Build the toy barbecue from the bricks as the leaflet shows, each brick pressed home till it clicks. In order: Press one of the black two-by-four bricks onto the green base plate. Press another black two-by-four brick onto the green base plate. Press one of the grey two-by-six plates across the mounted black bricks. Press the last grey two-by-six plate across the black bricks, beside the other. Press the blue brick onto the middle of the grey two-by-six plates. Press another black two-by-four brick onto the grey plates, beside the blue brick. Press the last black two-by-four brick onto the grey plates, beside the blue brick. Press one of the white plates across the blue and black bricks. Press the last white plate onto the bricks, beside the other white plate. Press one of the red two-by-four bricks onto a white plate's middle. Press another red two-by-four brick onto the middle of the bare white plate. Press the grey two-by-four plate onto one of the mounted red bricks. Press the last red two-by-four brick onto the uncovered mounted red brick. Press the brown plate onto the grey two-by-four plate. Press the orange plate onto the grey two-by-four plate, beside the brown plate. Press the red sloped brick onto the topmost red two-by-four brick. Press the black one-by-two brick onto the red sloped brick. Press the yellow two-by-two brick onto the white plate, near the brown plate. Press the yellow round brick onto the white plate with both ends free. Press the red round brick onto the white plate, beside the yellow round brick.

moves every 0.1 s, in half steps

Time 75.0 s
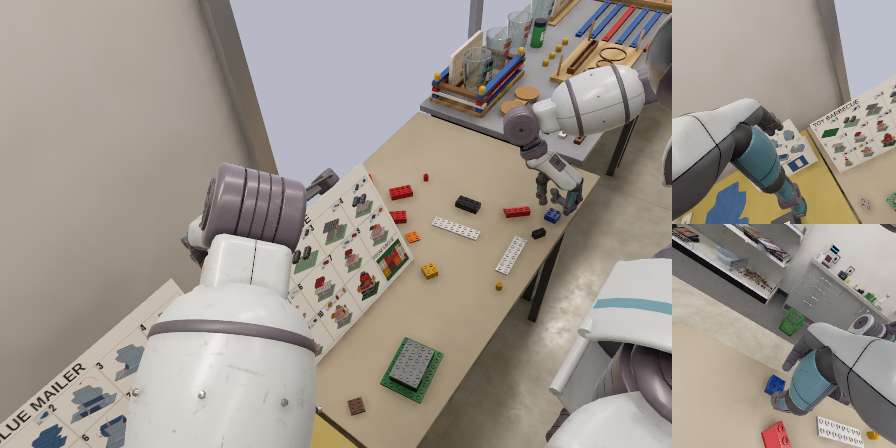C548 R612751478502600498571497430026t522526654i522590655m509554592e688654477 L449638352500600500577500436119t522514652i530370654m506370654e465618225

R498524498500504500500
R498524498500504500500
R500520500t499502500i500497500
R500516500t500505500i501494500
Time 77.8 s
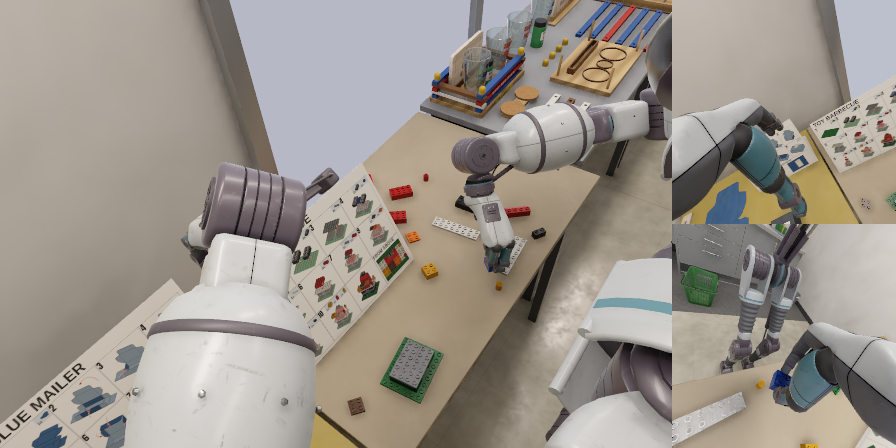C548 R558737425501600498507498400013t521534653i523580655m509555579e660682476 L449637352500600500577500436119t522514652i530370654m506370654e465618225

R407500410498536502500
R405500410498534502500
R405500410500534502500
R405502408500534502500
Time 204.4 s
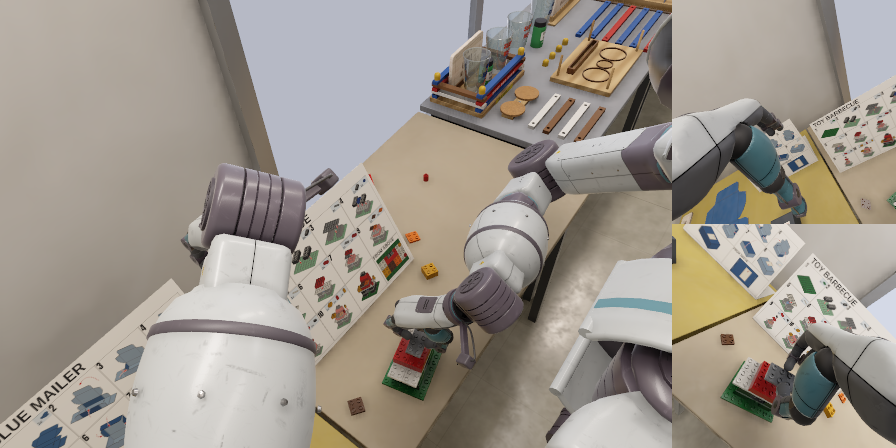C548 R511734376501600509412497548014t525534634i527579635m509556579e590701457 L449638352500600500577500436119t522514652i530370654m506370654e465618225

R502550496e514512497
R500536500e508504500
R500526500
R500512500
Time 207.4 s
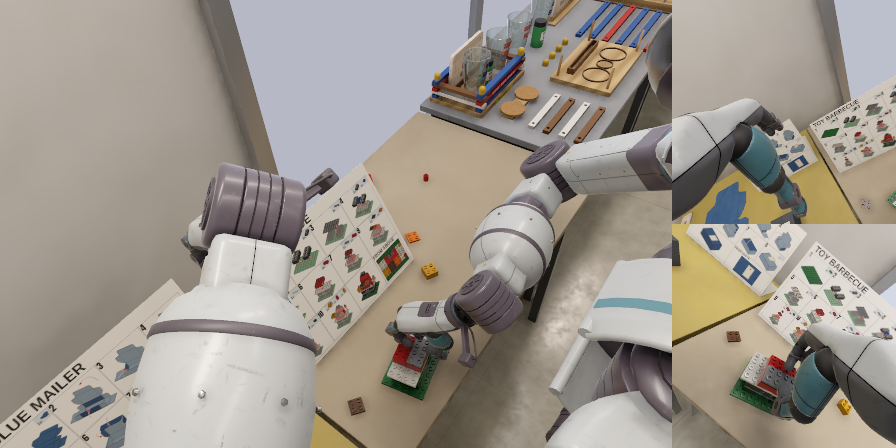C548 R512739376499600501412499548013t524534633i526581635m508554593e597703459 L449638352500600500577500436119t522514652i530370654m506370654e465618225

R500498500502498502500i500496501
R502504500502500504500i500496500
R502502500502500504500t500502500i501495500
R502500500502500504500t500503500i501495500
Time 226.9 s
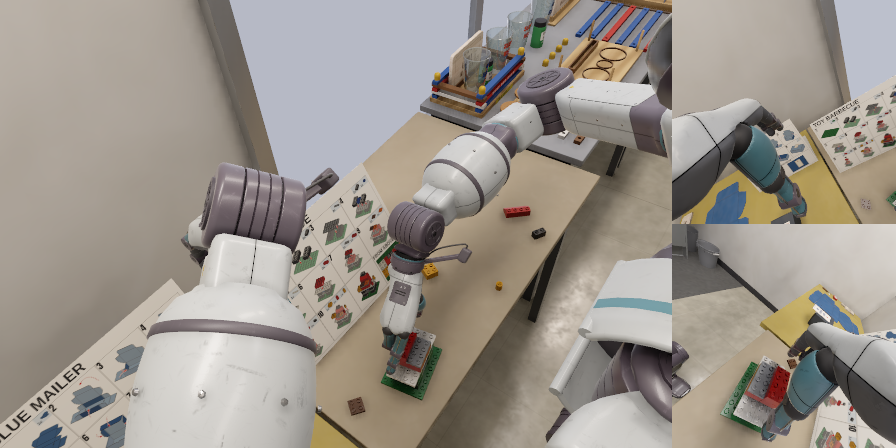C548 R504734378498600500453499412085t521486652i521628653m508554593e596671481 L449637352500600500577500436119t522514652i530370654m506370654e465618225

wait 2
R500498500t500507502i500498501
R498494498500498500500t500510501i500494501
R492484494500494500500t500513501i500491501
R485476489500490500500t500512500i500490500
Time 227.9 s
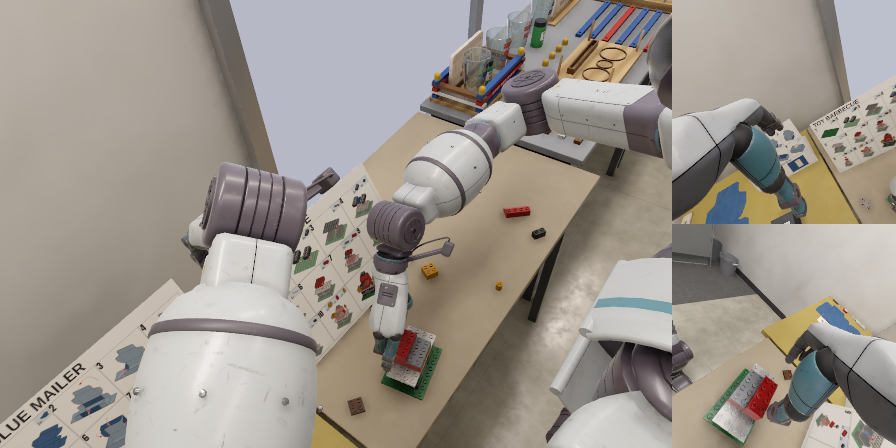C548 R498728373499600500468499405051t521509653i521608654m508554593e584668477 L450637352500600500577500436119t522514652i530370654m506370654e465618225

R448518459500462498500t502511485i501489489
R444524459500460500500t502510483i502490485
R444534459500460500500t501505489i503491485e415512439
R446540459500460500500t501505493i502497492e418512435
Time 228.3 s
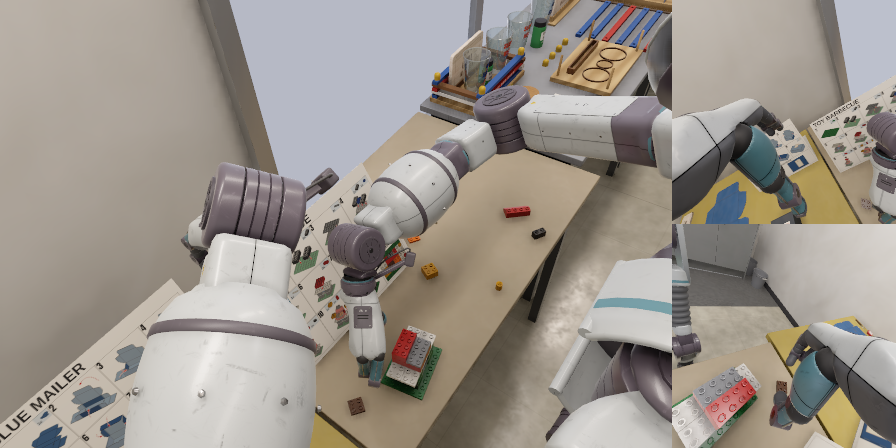C548 R487733365500600499495499400031t524522636i524594639m508554593e567671467 L449638352500600500577500436119t522514652i530370654m506370654e465618225

R450546463500464500500i500499498e426514431
R456552465500468500500t501506497i500499502m500500499
R464552472502474500500t500499499i500499499m500501500
R473554478502480500500t499498502i500499499
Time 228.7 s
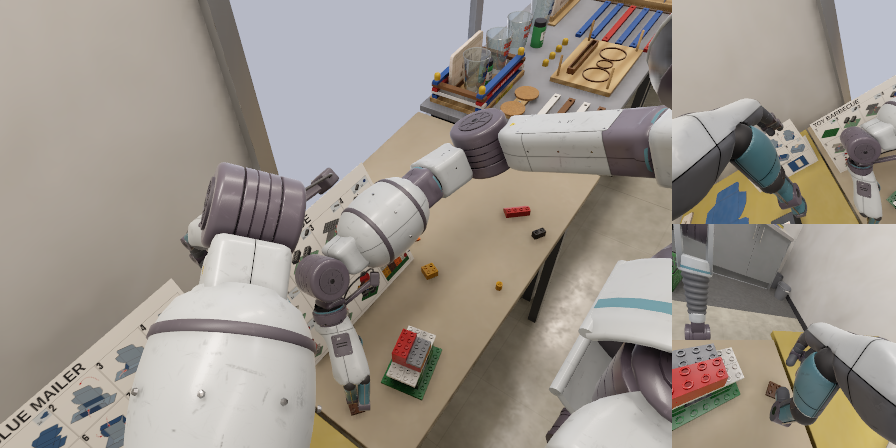C548 R478743358501600499518499402025t524527633i524592637m508554592e554674453 L449638352500600500577500436119t522514652i530370654m506370654e465618225

R481548487502486502500t500503499i501494496m500500498
R488544493500492502500t500501500i500500499m500499500
R496536496t500502499i500498499
R500530500t500498500i500502501m500500501
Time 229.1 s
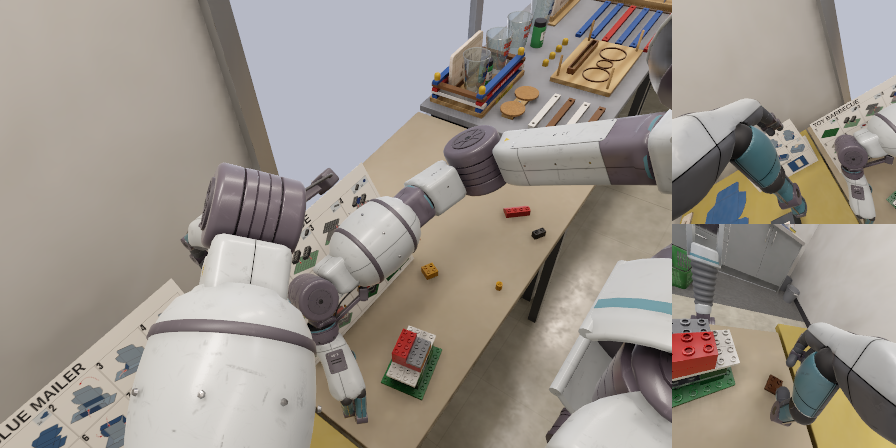C548 R475752356500600499525499403024t524527633i525590634m508554592e551679447 L449638352500600500577500436119t522514652i530370654m506370654e465618225

R500520500
R500514500e496500498
hold
R500504500
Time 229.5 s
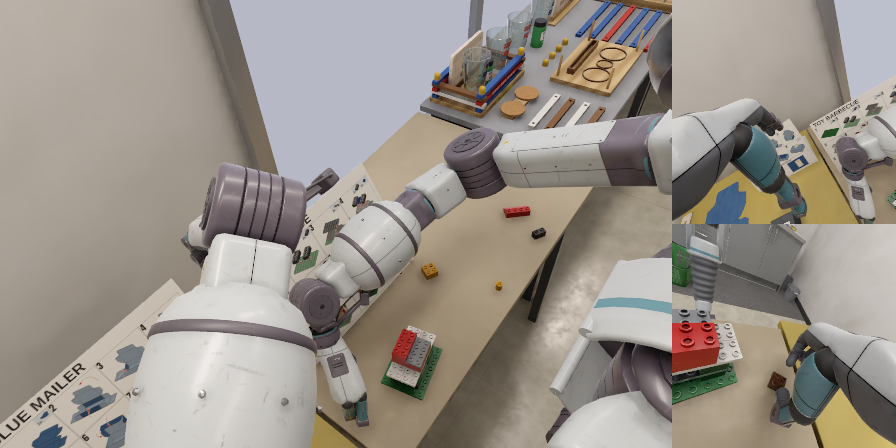C548 R475755356500600500525500403026t524526633i525590635m508554593e551679446 L449638352500600500577500436119t522514652i530370654m506370654e465618225

hold
hold
hold
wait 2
R500508500
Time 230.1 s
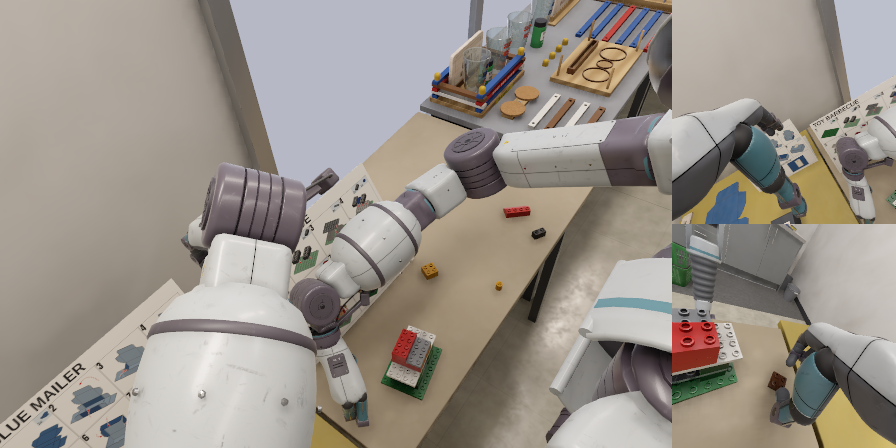C548 R475755356500600500525500403026t524526633i525590635m508554593e551680446 L449638352500600500577500436119t522514652i530370654m506370654e465618225

R500516498
R500524498500502500500
R500524498500504500500
R500524500
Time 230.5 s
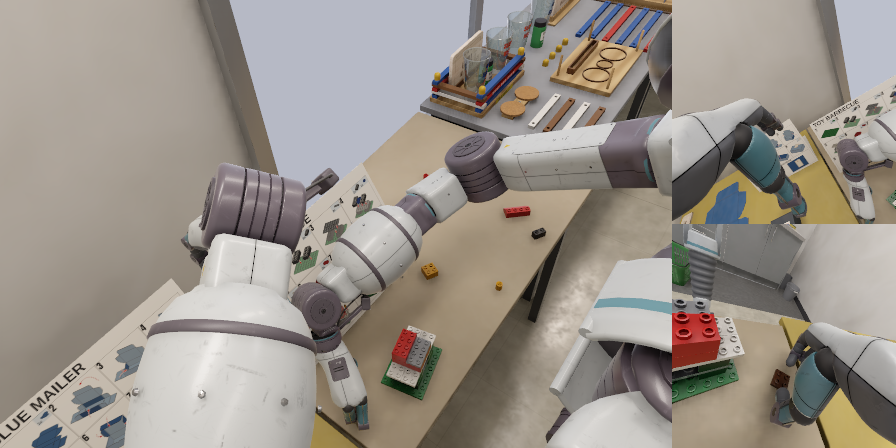C548 R475759356500600500524500403026t524526633i525590635m508554593e552682445 L449638352500600500577500436119t522514652i530370654m506370654e465618225

R500522498500502500500
R500516498
R500512498
hold
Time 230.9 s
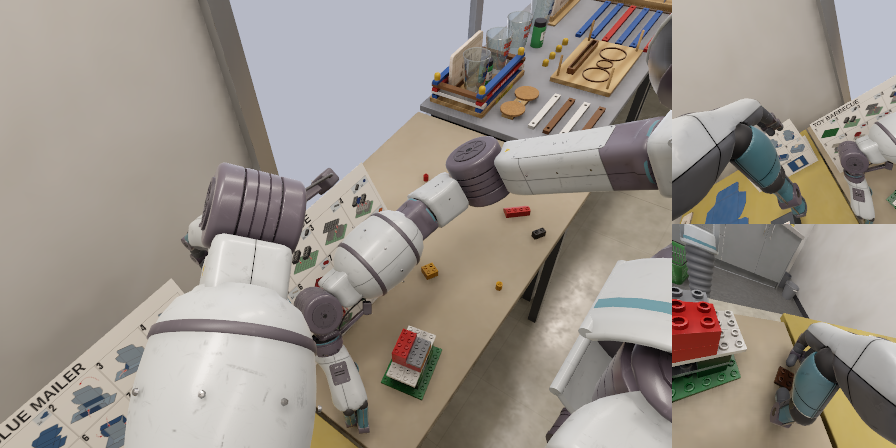C548 R475763355500600500523500403026t524526633i525590635m508554593e552684444 L449638352500600500577500436119t522514652i530370654m506370654e465618225

hold
hold
Rt500503500i500497500
Rt500505500i500495500
R500502502
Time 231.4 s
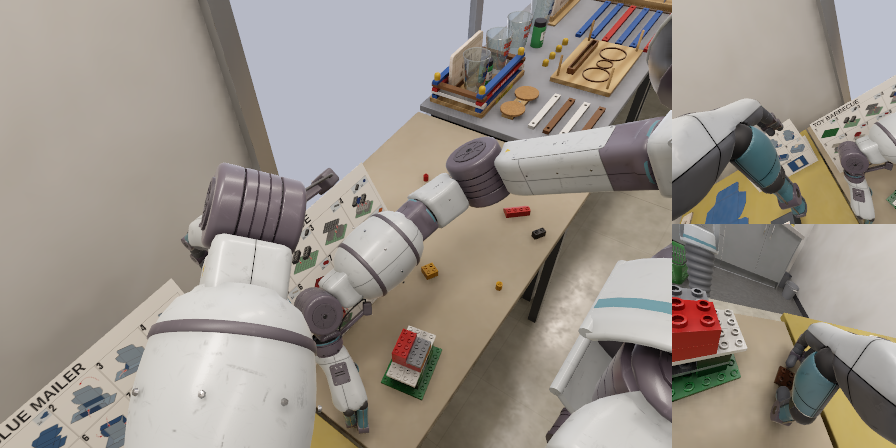C548 R475763355500600500523500403021t524529633i525586635m508554593e552684444 L449638352500600500577500436119t522514652i530370654m506370654e465618225

Rt500503500i500496500
Rt500502500i500496500
Rt500502500i500496500
Rt500502500i500496501
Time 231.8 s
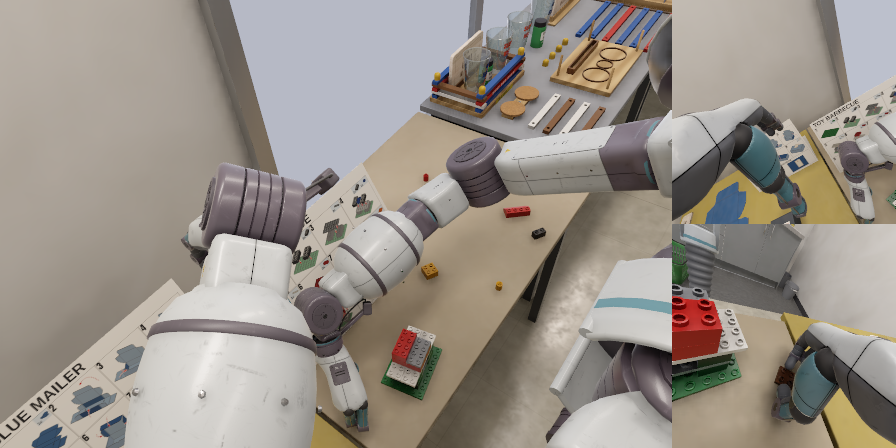C548 R475763356500600500523500403015t524532633i526582635m508554593e552684444 L449638352500600500577500436119t522514652i530370654m506370654e465618225

Rt500503500i500496501
Rt500503500i500496501
Rt500500499i500499500
R500502500t500502499i500498499m500500497
Rm500499496
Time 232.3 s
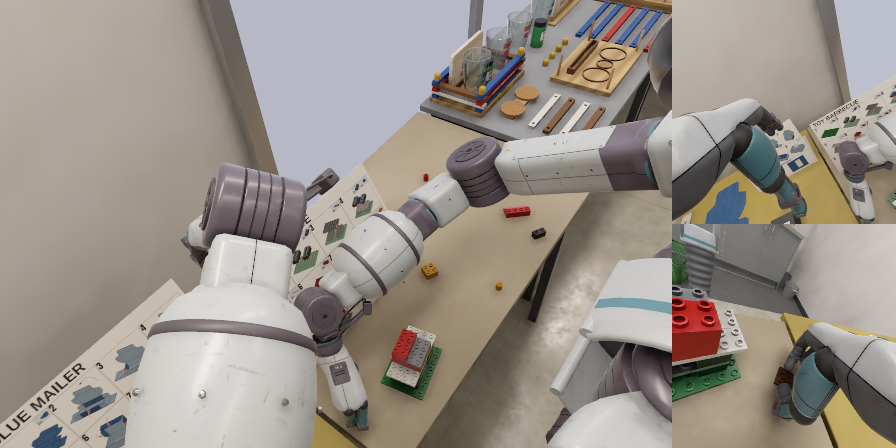C548 R475763356500600500523500403014t524533633i526580635m508554592e552684444 L449638352500600500577500436119t522514652i530370654m506370654e465618225

Rt500504500i500497499
Rt500503499m500500496
Rt500503499i501495498m500500496
Rm500500496
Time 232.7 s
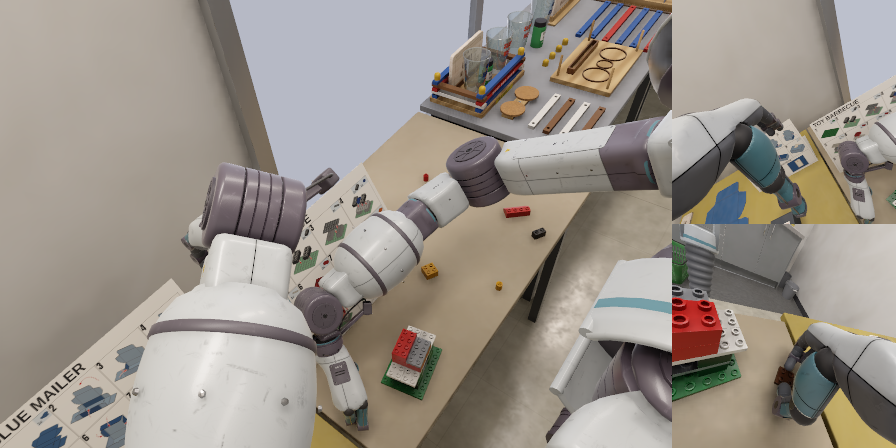C548 R475763356500600500523500403013t524534633i526580635m508554587e552684444 L449638352500600500577500436119t522514652i530370654m506370654e465618225

Rm500500496
hold
R502496500500502500500m501500496
R506486502500504500500
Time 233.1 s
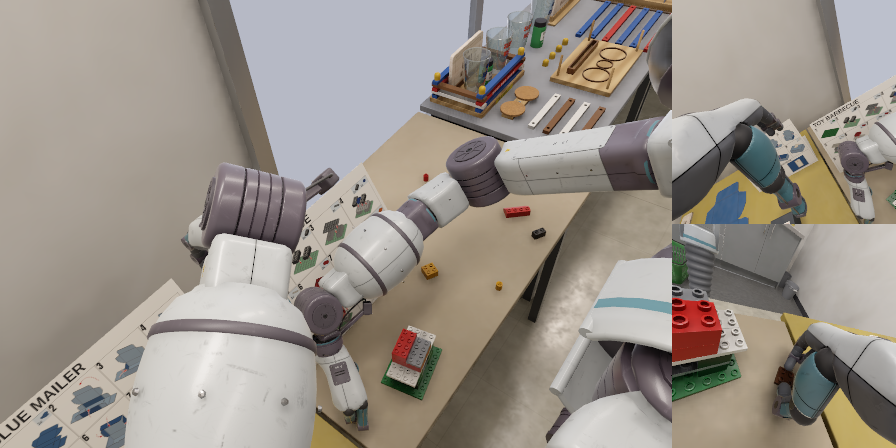C548 R475763356500600500522500403013t524534633i526580635m509554582e552684444 L449638352500600500577500436119t522514652i530370654m506370654e465618225

R514462507500510500500m500501497
R525434512500516500500e523468551
R541404520502526500500e538452574
R555384525500534500500e553444587
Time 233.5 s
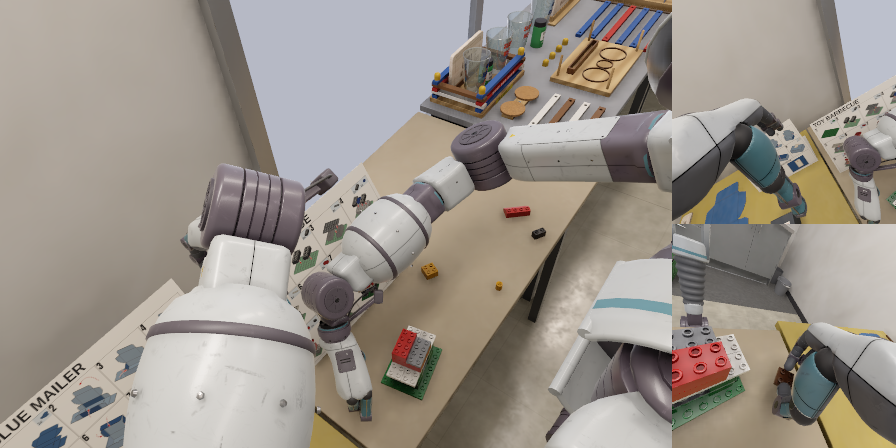C548 R478754357500600500514500401013t524534634i526580635m509555579e557678454 L449638352500600500577500436119t522514652i530370654m506370654e465618225

R566380532500542498500
R574392534500546498500
R578420537500548498500m500501499
R576450535498548498500
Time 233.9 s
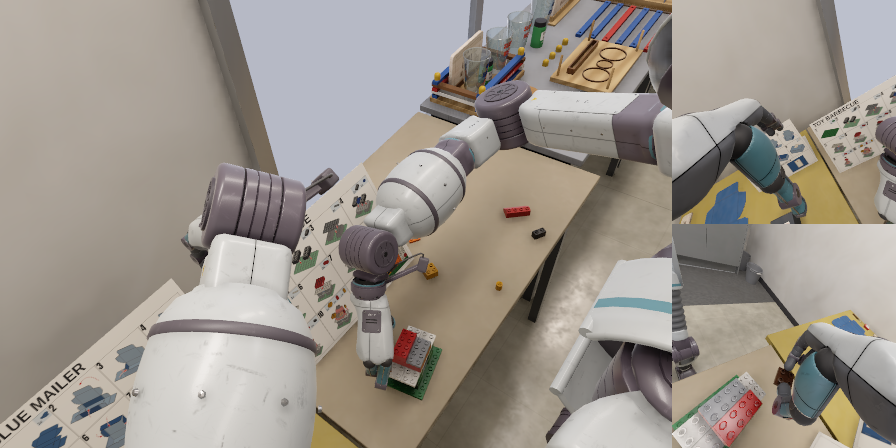C548 R494729364500600502481501402013t524534634i526580635m509555579e572668471 L449638352500600500577500436119t522514652i530370654m506370654e465618225

R568484532498544496500
R560510528500538496500
R545536521500528498500
R531550514500520500500e550524509
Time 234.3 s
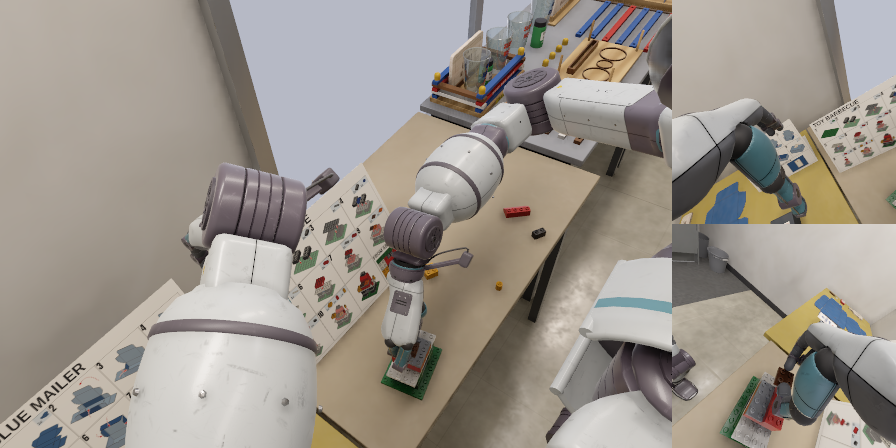C548 R506730370502600501455501411013t524534634i526580635m509556578e589669479 L450637352500600500577500436119t522514652i530370654m506370654e465618225

R518554507500512500500
R508546504
R502532502
R500516500500500500500
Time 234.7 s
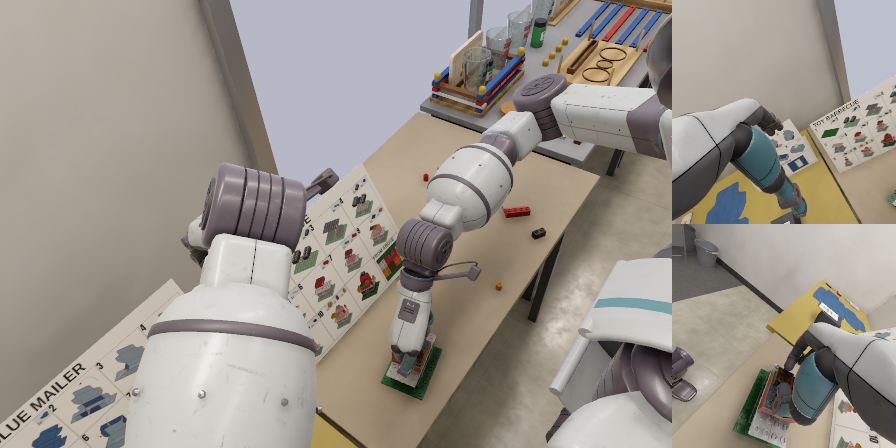C548 R508739371502600501450501413013t524534634i526580635m509556578e593673479 L449638352500600500577500436119t522514652i530370654m506370654e465618225

R500506500
hold
hold
hold
R498502500498500496500
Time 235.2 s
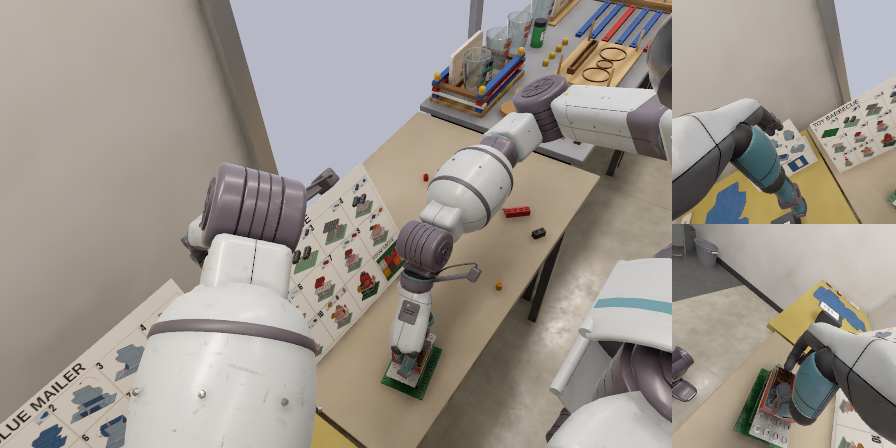C548 R508740371502600501450501413013t524534634i526580635m509556578e593674479 L449638352500600500577500436119t522514652i530370654m506370654e465618225

R498502500496500492500
R498502500
R498502500498500496500
R500504500
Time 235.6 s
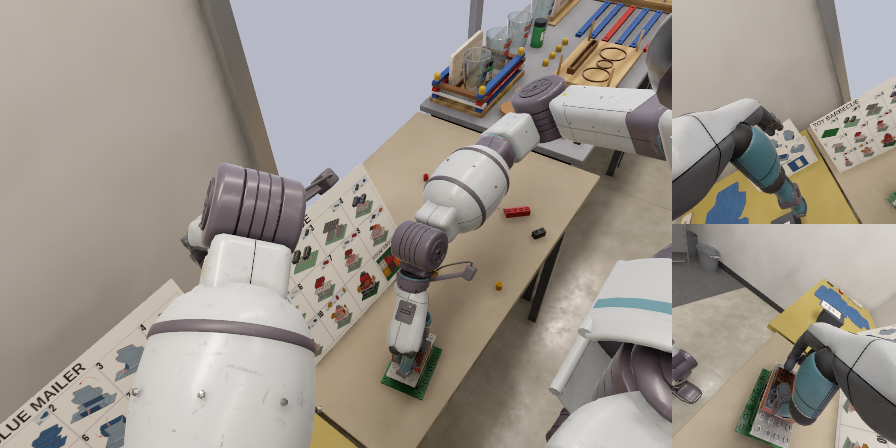C548 R508740371506600499450502413013t524534634i526580635m509556578e592674478 L449638352500600500577500436119t522514652i530370654m506370654e465618225

R500504500
R500506500
hold
hold
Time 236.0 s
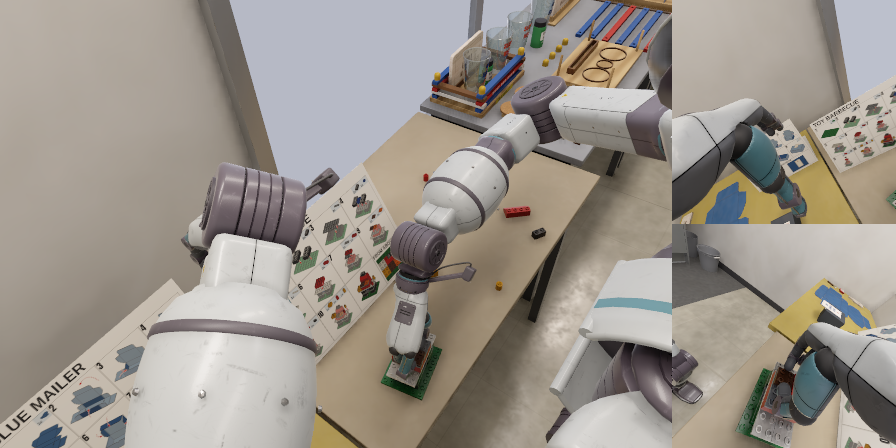C548 R508741371506600499450502413013t524534634i526580635m509556578e592674478 L449637352500600500577500436119t522514652i530370654m506370654e465618225

hold
Rt500502499i500498499
R500500500t500501500i500499500
Rt500499500i500501500
R500498500
Rt500498500i500502500
R500496500t500497500i499504500m500499503
R500494500t500495500i499506500m500499508
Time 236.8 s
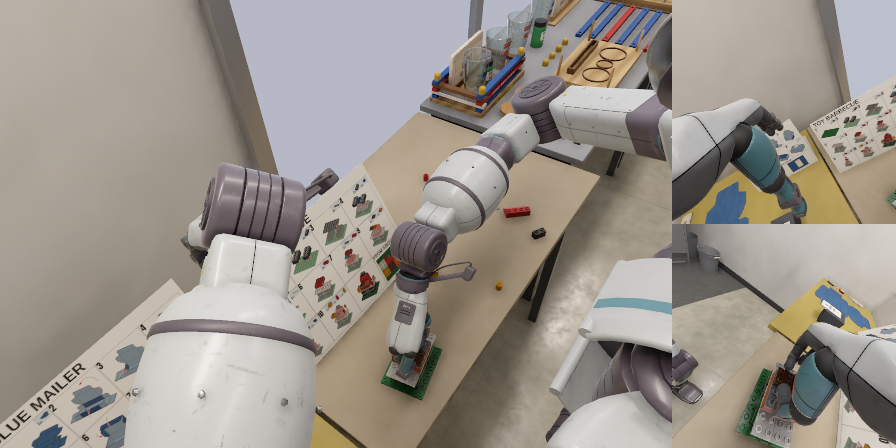C548 R508740371506600499450502413017t524532634i526582635m509556579e592674478 L449638352500600500577500436119t522514652i530370654m506370654e465618225

R500488500t500503500i500498500m500499514
R500484500t500505500i501495500
R500482500i501495500
R500490500498500504500t500504499i501495500
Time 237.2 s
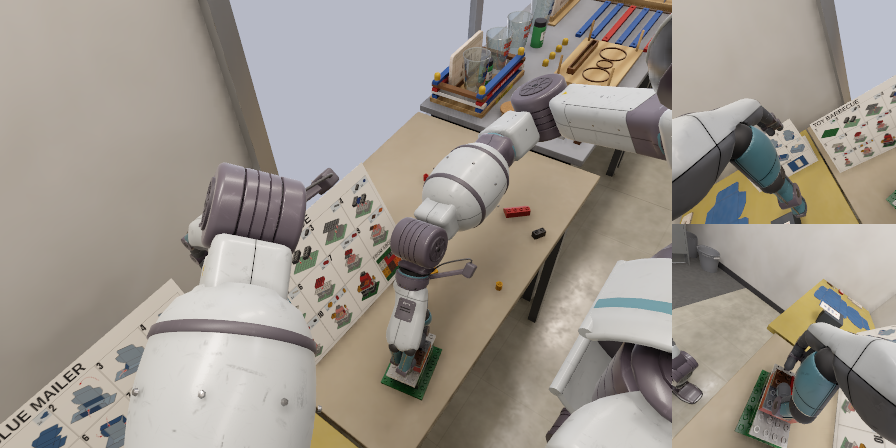C548 R508738371506600499450502413012t524534634i526580635m509554593e592673479 L449638352500600500577500436119t522514652i530370654m506370654e465618225

R500496502498500506500i500495500
R502502502496500506500i500495500
R500502504496500506500t500502500i500495500
R500504504498500508500t500503500i501495500
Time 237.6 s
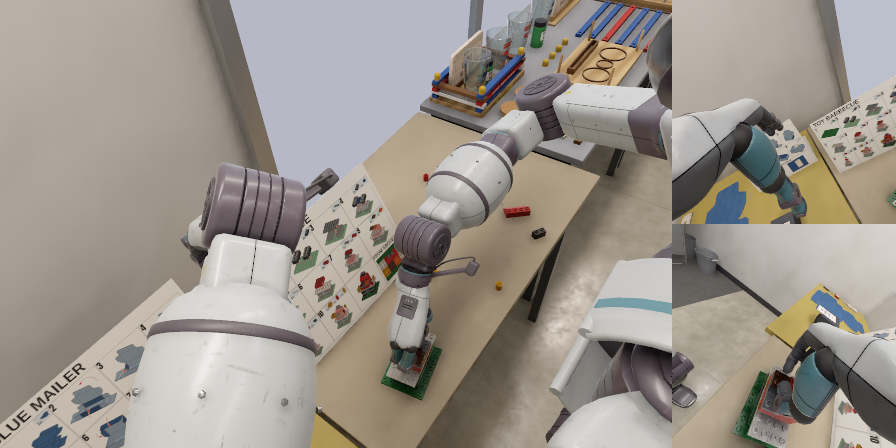C548 R508737372502600496451498413007t524537633i527575635m509555593e595674479 L449638352500600500577500436119t522514652i530370654m506370654e465618225

R500502502498500508500t500503500
R502502502498500508500t500504500
R502502502496500506500t500504500
R500506502t500504500
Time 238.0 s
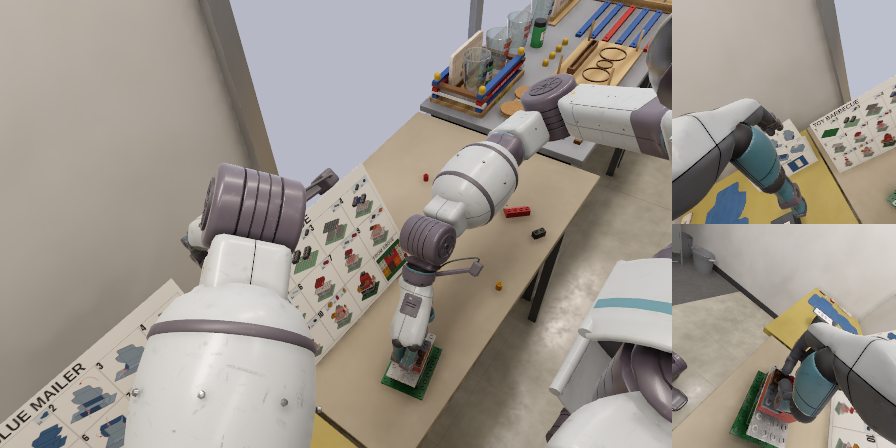C548 R508738372497600494451494413001t524541633i527571635m509555593e599675480 L449638352500600500577500436119t522514652i530370654m506370654e465618225

R500508502t500504500
R500512500t500501499i500497499m500500499
R500514500t500501500i499500500m500499500
R500516500
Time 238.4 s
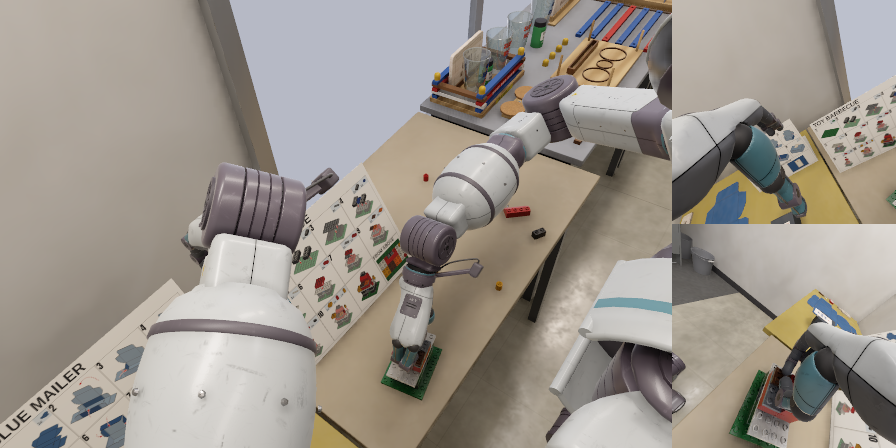C548 R508739372497600494451493413000t524544632i527569634m509554592e599676480 L449637352500600500577500436119t522514652i530370654m506370654e465618225

R502520500t500502500i500499500m500500499
R500522500t501504499i501497499m500499496e500504498
R500524500t501505499i501495499e500504498
Rm500500496
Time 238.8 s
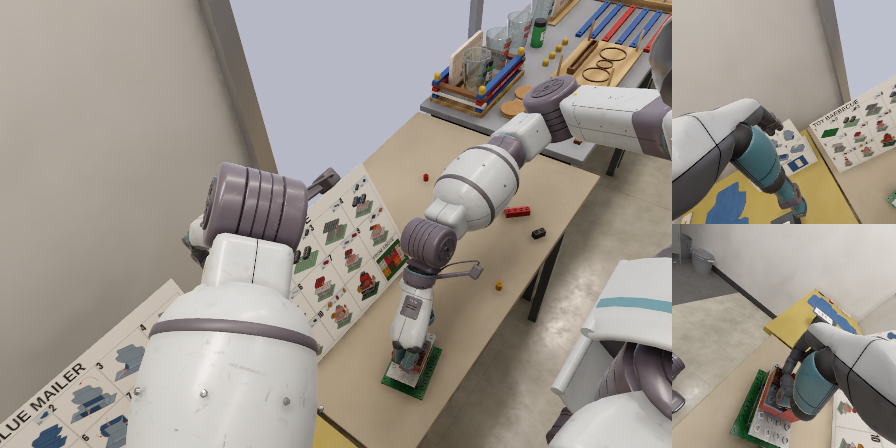C548 R508740372496600493451492413000t524548630i528567632m509553590e599675479 L450637352500600500577500436119t522514652i530370654m506370654e465618225

R502522500m500500496
Rt500501501i499499501m500500496
Ri499500501m500500496
Rt500500502m500500496
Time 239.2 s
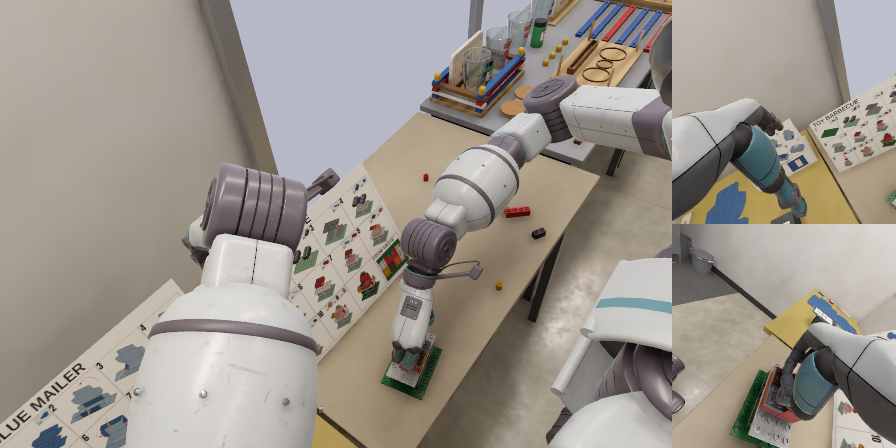C548 R508741372496600493451492413000t524549629i528566632m509553585e599676479 L450638352500600500577500436119t522514652i530370654m506370654e465618225

R500518502t500499502i499501502m500500496
R500510502m500500496
R500502502i499502502m500500499
R500494502t500496503i499505503m500500505
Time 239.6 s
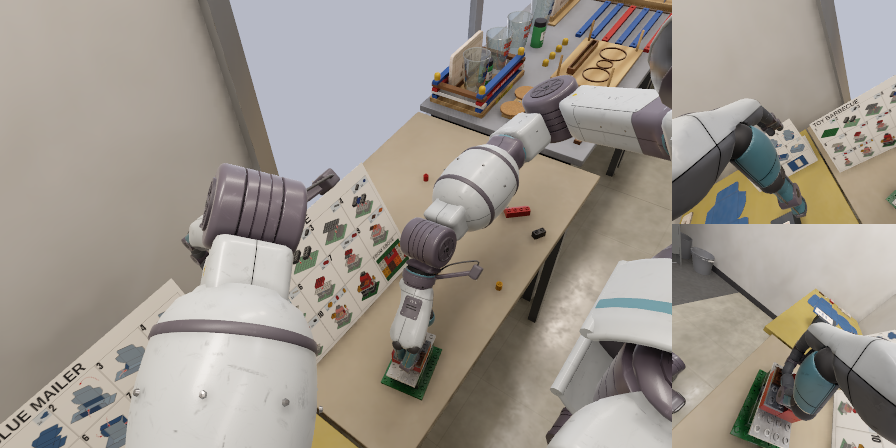C548 R508740372497600494451493413000t524549630i528566632m509554580e599675479 L449638352500600500577500436119t522514652i530370654m506370654e465618225

R500488504t500494503i499508503m500499509
R502482506t500490502i499511502m500499509
R505470522500496500500t500489502i499511501m500501507
R509456545500490500500t500488502i498511500m500502504
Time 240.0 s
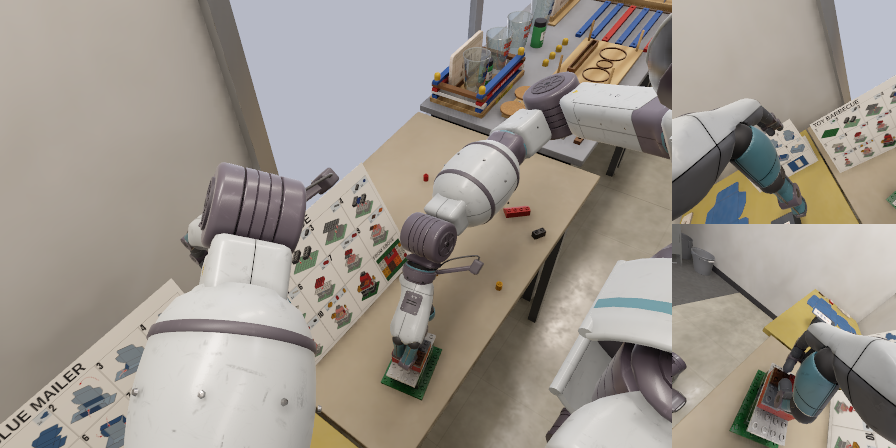C548 R508737374497600494451493413005t524539633i527578635m509553591e600673481 L449637352500600500577500436119t522514652i530370654m506370654e465618225

R514454573502482500500t500488502i498511500
R522468596502478498500t500490500i499510500
R527484612502474498500i499506500
R533494620500472498500t500497499e561462526
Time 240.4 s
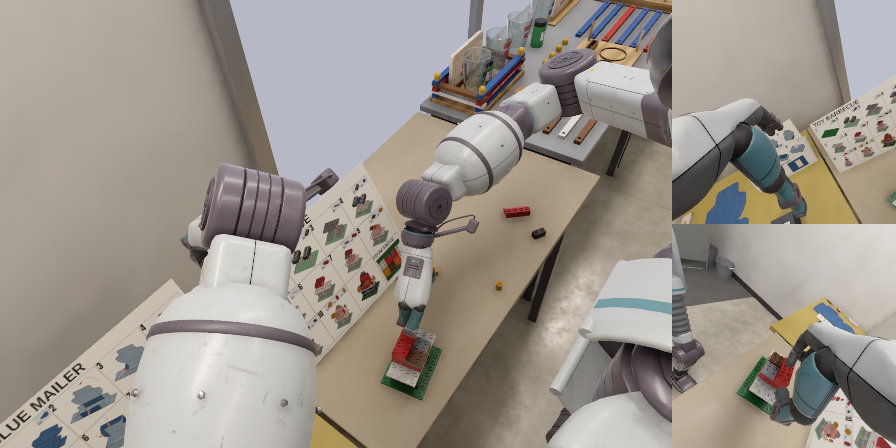C548 R512730391497600495464494407025t524527634i525590635m509554593e609664487 L449637352500600500577500436119t522514652i530370654m506370654e465618225

R535500622502472498500t500499499e557466521
R533502622502472498500e549472517
R533506620502472496500e541478510
R531510622502470496500e536482508
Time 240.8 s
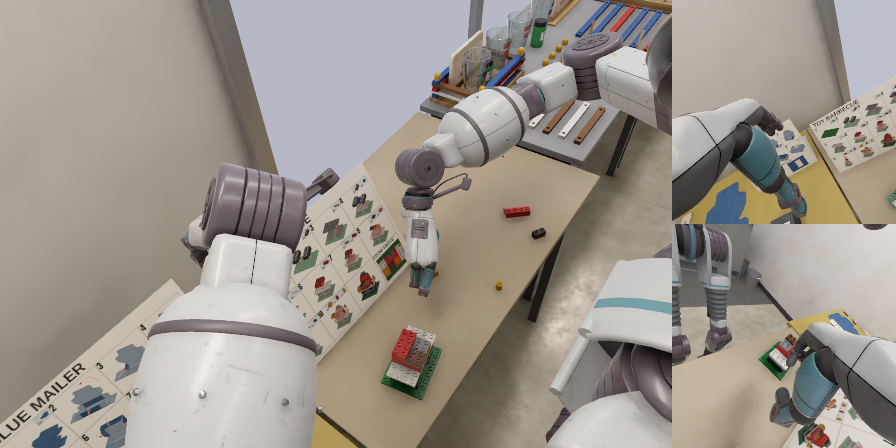C548 R519730415498600495483495402026t524526633i525590635m509554593e620658491 L449638352500600500577500436119t522514652i530370654m506370654e465618225

R529520622504470498500e528488506
R527538624504472498500e518496503
R523554624504472498500e504504500
R514566627504472498500e490508495
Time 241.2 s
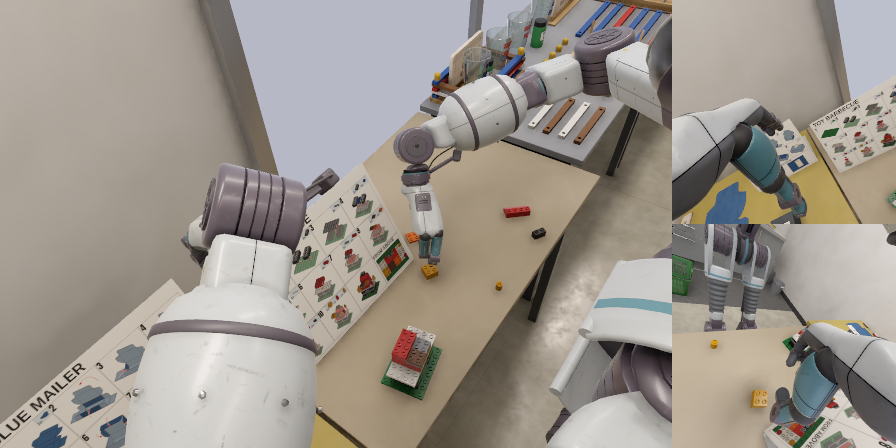C548 R525736440499600497502497400026t524526633i525590635m509554593e625657491 L449637352500600500577500436119t522514652i530370654m506370654e465618225

R505576622504472498500e472516492
R489576620504472498500e452518491
R476568601504474498500e437520488
R461554578506478498500
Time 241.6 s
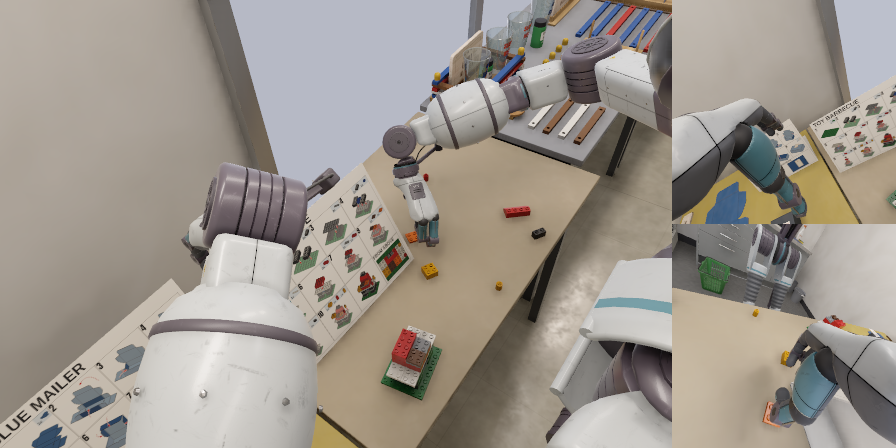C548 R524751463500600497521498402026t524526633i525590635m509554593e617661490 L450638352500600500577500436119t522514652i530370654m506370654e465618225

R459534550506486500500
R473520522504492500500
R489510509
hold
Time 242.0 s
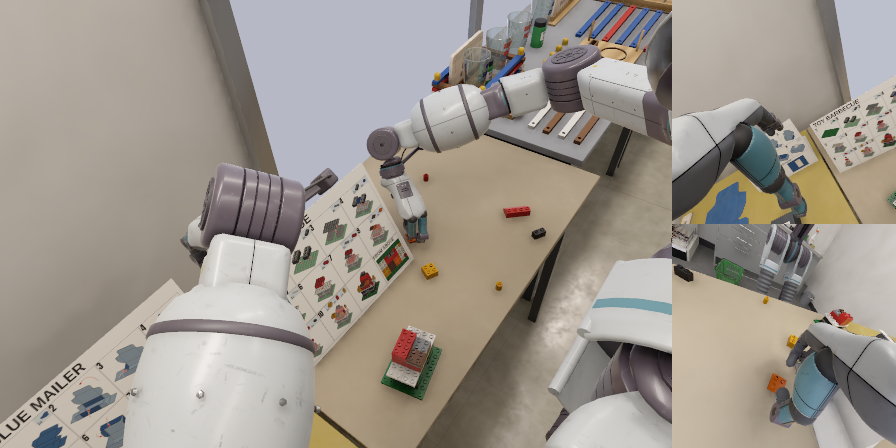C548 R518755470500600499528499404026t524526633i525590635m509554593e609663487 L449638352500600500577500436119t522514652i530370654m506370654e465618225

hold
hold
hold
R498510500
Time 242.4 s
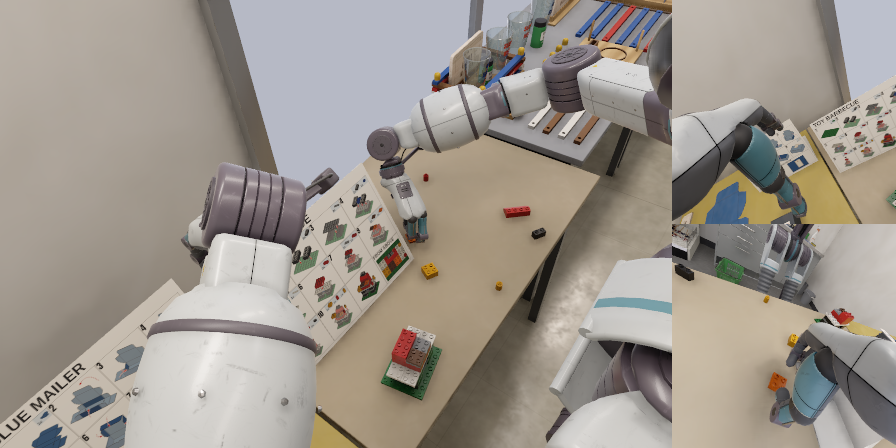C548 R518755470500600500528500404026t524526633i525590635m509554593e609663487 L449638352500600500577500436119t522514652i530370654m506370654e465618225

R498518500
R500524498500502500500
R500524500500504500500
R500524500
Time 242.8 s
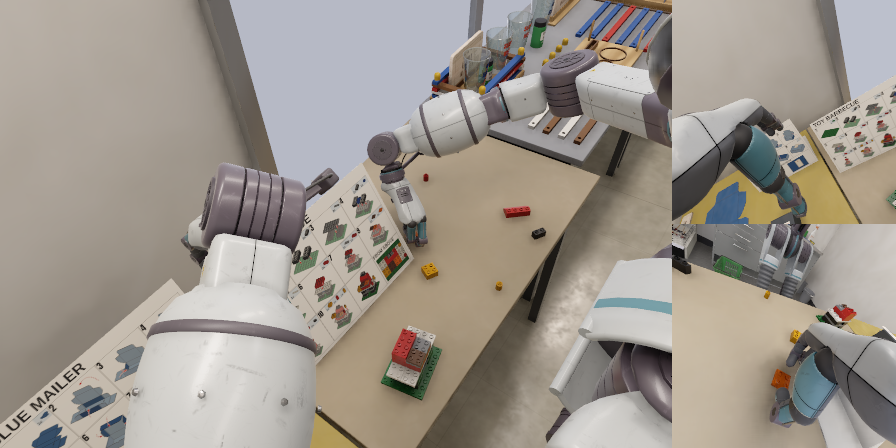C548 R517760470500600500526500403026t524526633i525590635m509554593e608665486 L449638352500600500577500436119t522514652i530370654m506370654e465618225

R500522500500502500500
R500518498
R500512500
R500506500
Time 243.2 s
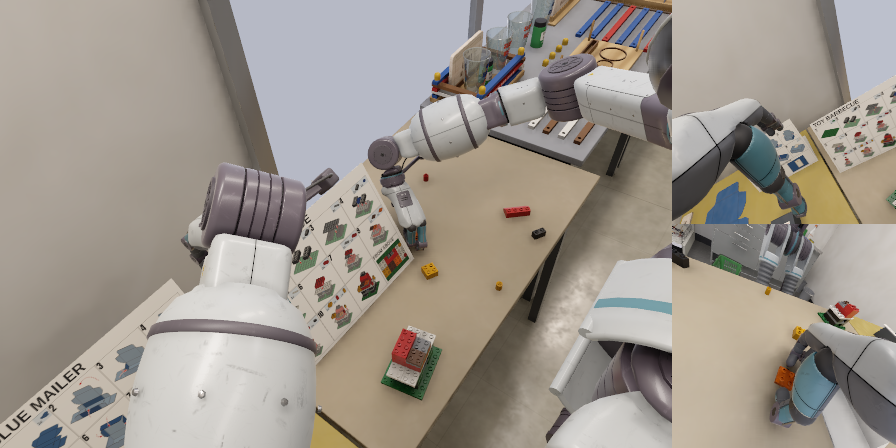C548 R517763470500600499526500403026t524526633i525590635m509554593e607667486 L449637352500600500577500436119t522514652i530370654m506370654e465618225

hold
Rt500502500i500498500
Rt500505500i501495500
hold
Rt500504500i501495500
Ri500496501
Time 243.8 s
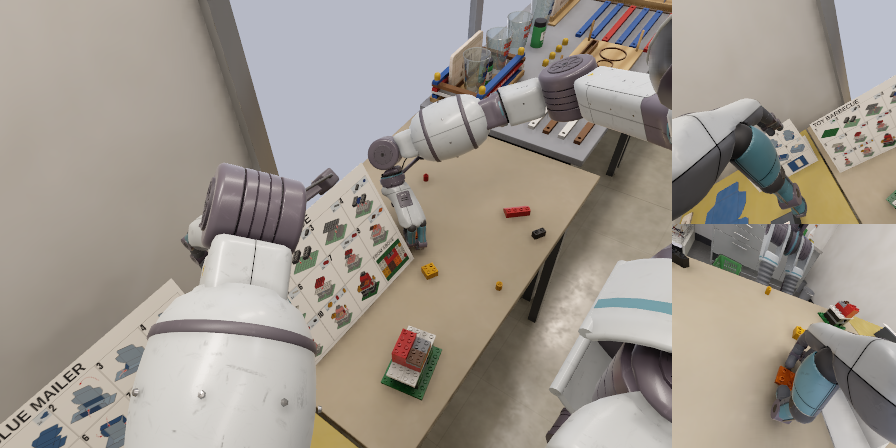C548 R517763470500600499526500403019t524531633i526585635m509554593e607667486 L449638352500600500577500436119t522514652i530370654m506370654e465618225

Rt500502500i500496501
Rt500502500i500496501
Rt500503500i501495500
Rt500503500i501495500
Rt500500499i500499500
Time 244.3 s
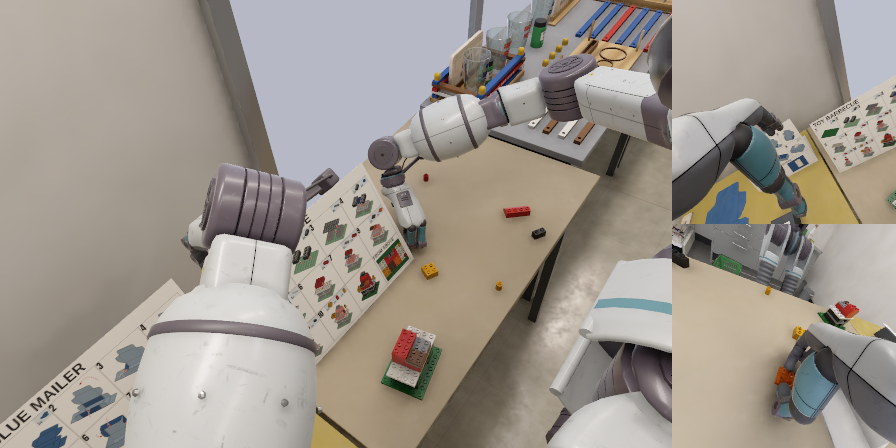C548 R517763470500600500526500403013t524534634i526580636m509554593e607667486 L449638352500600500577500436119t522514652i530370654m506370654e465618225

Rt500501499i500498499m500500498
Rt500502499m500499496
Rt500504499i500496499
Rt500503499m500500496
Rm500500496
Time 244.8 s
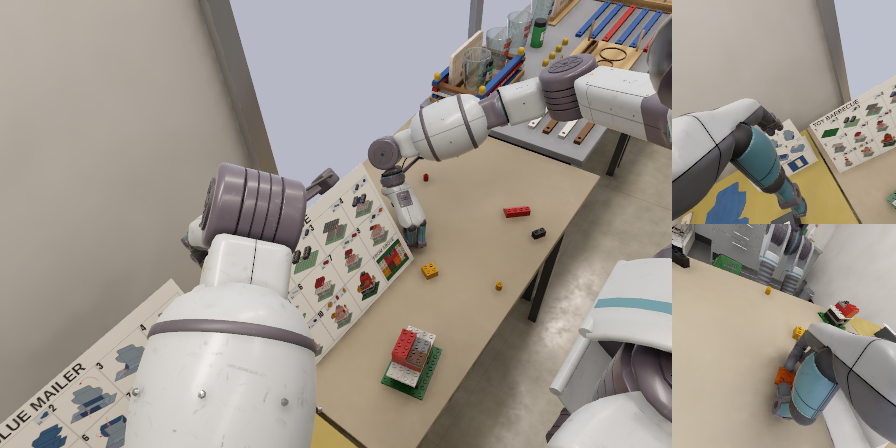C548 R517763470500600500526500403013t524534633i526580635m509554588e607667486 L449638352500600500577500436119t522514652i530370654m506370654e465618225

Rm500500496
Rm500500496
hold
R500502500500502500500
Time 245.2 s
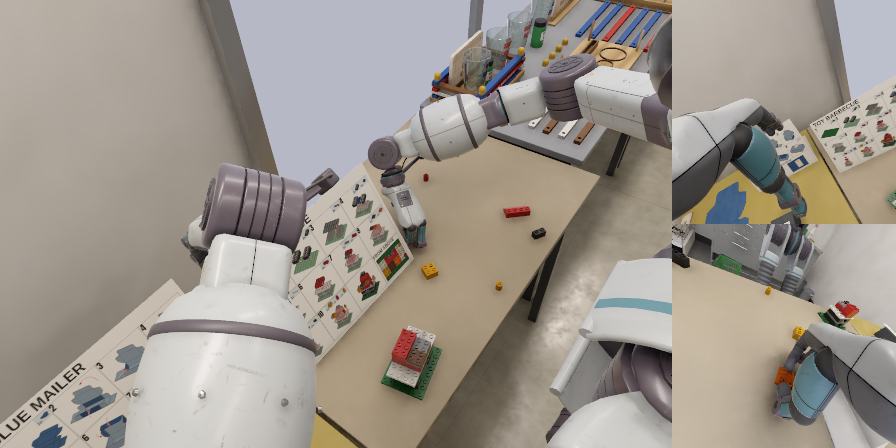C548 R517763470500600500526500403013t524534633i526580635m509554583e607667486 L449638352500600500577500436119t522514652i530370654m506370654e465618225

R504498498e504492504
R513486491500504500500
R525468479498508500500
R536444460496512498500t500503499i501495498m500501498
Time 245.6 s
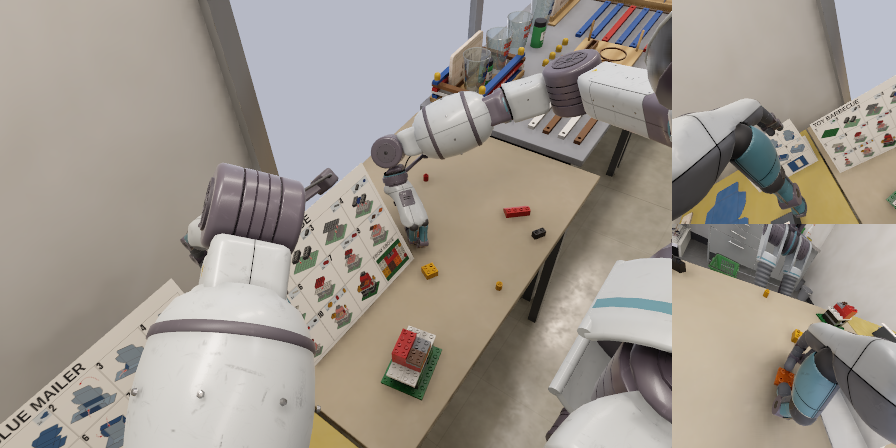C548 R520760468500600500523500403013t524534633i526580636m509554583e611665487 L449638352500600500577500436119t522514652i530370654m506370654e465618225

R544422439494518498500
R539406416494522500500e573462520
R530400402492524500500m500501498e565462518
R516406395492524500500e547470511
